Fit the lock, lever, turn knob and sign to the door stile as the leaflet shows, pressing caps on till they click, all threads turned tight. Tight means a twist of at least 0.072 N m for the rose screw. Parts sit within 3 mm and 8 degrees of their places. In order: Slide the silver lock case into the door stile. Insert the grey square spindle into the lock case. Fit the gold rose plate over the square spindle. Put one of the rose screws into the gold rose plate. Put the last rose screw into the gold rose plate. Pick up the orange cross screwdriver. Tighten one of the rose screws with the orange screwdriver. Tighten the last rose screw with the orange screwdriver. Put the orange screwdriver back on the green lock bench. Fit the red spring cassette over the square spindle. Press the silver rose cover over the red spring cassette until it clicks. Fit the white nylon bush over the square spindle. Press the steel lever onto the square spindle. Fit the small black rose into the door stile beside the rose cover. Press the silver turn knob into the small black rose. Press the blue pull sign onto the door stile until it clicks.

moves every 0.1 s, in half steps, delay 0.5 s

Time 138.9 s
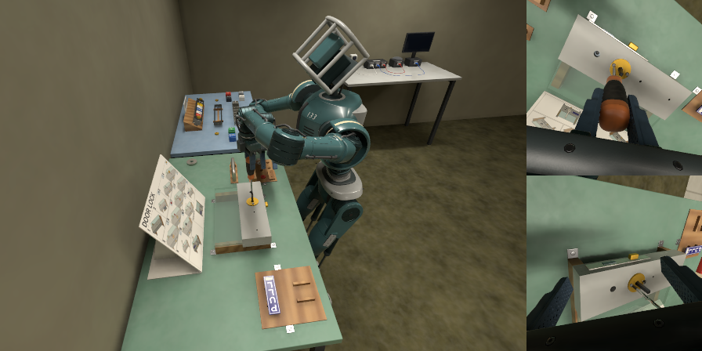C537 R505683509506585448540450423110e493653609 L486660480501600500554500416028e515597410

L497508496500620498500e495522495
L498508498498620500500
L500508500498620502500
L500508498498620502500
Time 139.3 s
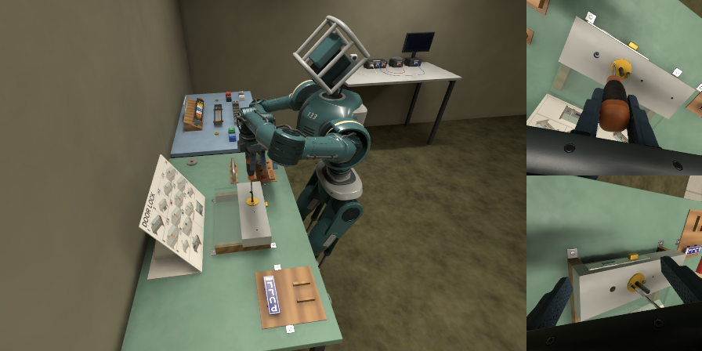C537 R505683509506585448540450423110e493653609 L487661480500600500531500405028e515597410

L498508498498620500500e494518497
L498508498498618500500e497516496
L496508499498618500500e494516499
L500508498498620502500e496518497
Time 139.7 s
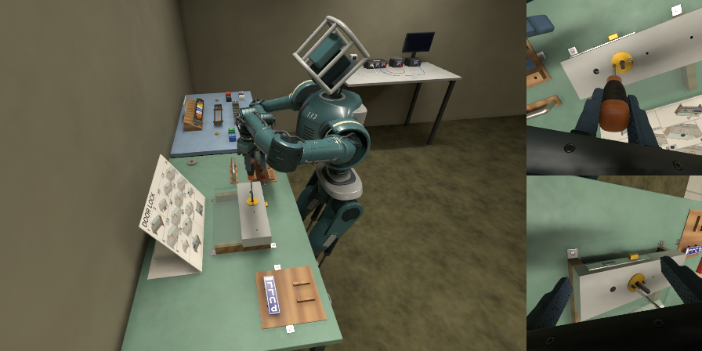C537 R505684509506585448540450423110e493653609 L487661480500600501447501415028e514602409

L499508496500620502500e496520499
L495508495500620500500e496520497
L498508500498618502500e494518501
L500508500497618504500e494518503
